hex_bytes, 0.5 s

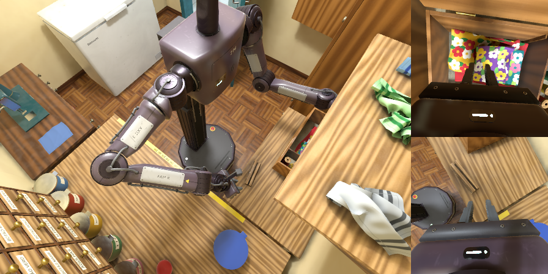R 113 898 164, 54 83 9, 43 -18 -89, 29. L 607 911 414, 24 94 -23, -61 -4 -79, 24. Base. Camera 1879, -3 91 41, 100 4 0

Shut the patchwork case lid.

800800800800800800BCF7DD930584877965809C75800800800
